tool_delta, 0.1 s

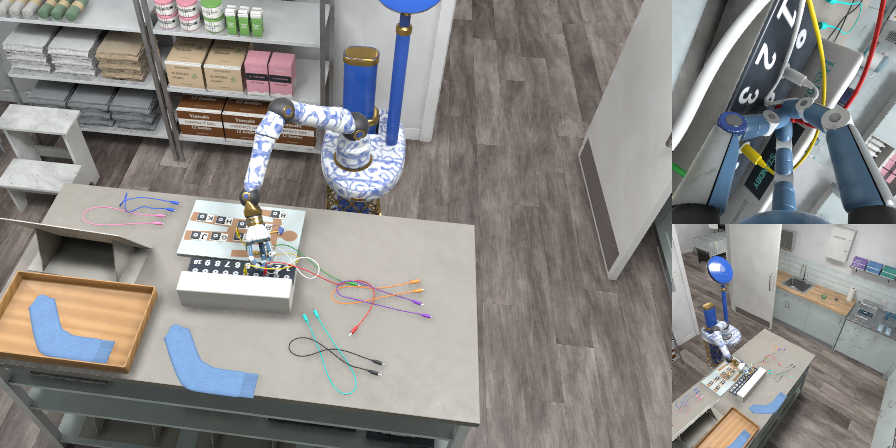R -224 1715 1250, 22 57 -79, -4 -81 -59, 0, tips 0 -2 141, 10 0 145, -8 5 145. Base. Camera 1796, 1 76 65, 100 -1 0

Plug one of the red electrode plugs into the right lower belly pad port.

R499500501500500500520t500513491i471489478m526485479 B500500500
